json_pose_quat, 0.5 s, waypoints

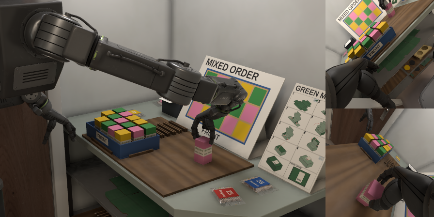R 565 -216 91, -1 0 -100, -4 100 0, 50, tips 12 8 104, 20 71 105, 5 71 105, -8 34 55, -18 33 50. L 240 156 53, -8 0 -100, -98 21 8, 81, tips 13 10 103, 18 -89 104, 3 -90 105, -11 -90 102, -24 -88 86. Base. Camera -448 -1187 678, 62 72 -33, 76 -65 0
{"right": {"position": [0.565, -0.216, 0.091], "rotation": [0.005, 0.020, -1.000, 0.002], "gripper": 0.050, "thumb": [0.012, 0.008, 0.104], "index": [0.020, 0.071, 0.105], "middle": [0.005, 0.071, 0.105], "ring": [-0.008, 0.034, 0.055], "little": [-0.018, 0.033, 0.050]}, "left": {"position": [0.240, 0.156, 0.053], "rotation": [0.030, 0.629, -0.776, -0.026], "gripper": 0.081, "thumb": [0.013, 0.010, 0.103], "index": [0.018, -0.089, 0.104], "middle": [0.003, -0.090, 0.105], "ring": [-0.011, -0.090, 0.102], "little": [-0.024, -0.088, 0.086]}, "base": [0.000, 0.000, 0.000]}

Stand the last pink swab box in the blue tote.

{"right": {"position": [0.564, -0.216, 0.090], "rotation": [0.002, 0.024, -1.000, -0.001], "gripper": 0.037, "thumb": [0.012, 0.015, 0.104], "index": [0.020, 0.063, 0.105], "middle": [0.005, 0.063, 0.106]}, "left": {"position": [0.240, 0.157, 0.053], "rotation": [0.030, 0.629, -0.776, -0.025]}}
